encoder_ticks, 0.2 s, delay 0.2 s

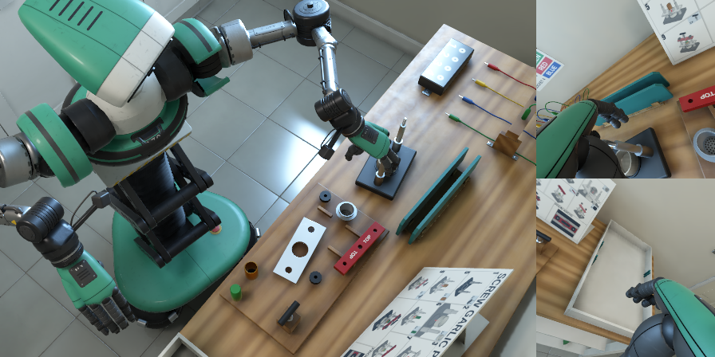R joints 8 116 29 115 105 -72 37, 457 -299 1168, 0 0 -100, 100 0 0, 96, tips 15 -12 123, 21 106 124, 4 106 125, -13 107 122, -28 104 102. L joints 109 71 -86 110 61 -92 61, 525 359 1038, -6 12 -99, -88 -47 0, 85, tips 15 3 124, 24 -96 125, 6 -97 125, -10 -40 66, -21 -39 60. Torso joints 220. Base. Camera 935 -289 2223, -39 32 -86, 65 76 -2
2144,3366,2379,3351,3238,1229,2463,96,15,-12,123,21,106,124,4,106,125,-13,107,122,-28,104,102,3294,2852,1068,3304,2747,996,2748,85,15,3,124,24,-96,125,6,-97,125,-10,-40,66,-21,-39,60,220,0,0,2048

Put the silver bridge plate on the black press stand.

2146,3366,2379,3350,3239,1228,2463,96,15,-12,123,21,106,124,4,106,125,-13,107,122,-28,104,102,3268,2711,1078,3320,2743,963,2868,85,15,3,124,24,-97,125,6,-97,125,-10,-41,65,-21,-39,60,220,0,0,2048
